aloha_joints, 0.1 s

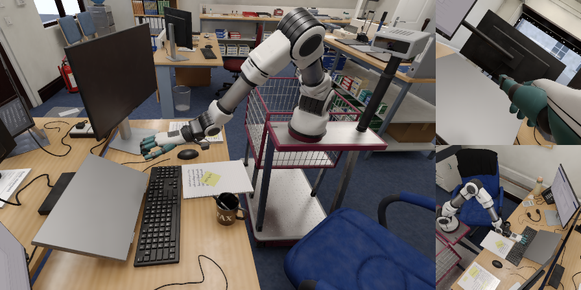R joints 42 43 -32 114 5 -37 21, 517 -761 179, 9 -49 -87, 16 -85 50, 0, tips 64 95 80, 23 80 104, 4 84 111, -13 78 106. Camera 1135 -591 705, -80 7 -60, 6 100 4
[0.738, 0.748, -0.559, 1.996, 0.080, -0.643, 0.358, 0.00, 0.064, 0.095, 0.080, 0.023, 0.080, 0.104, 0.004, 0.084, 0.111, -0.013, 0.078, 0.106]

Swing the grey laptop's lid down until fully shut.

done
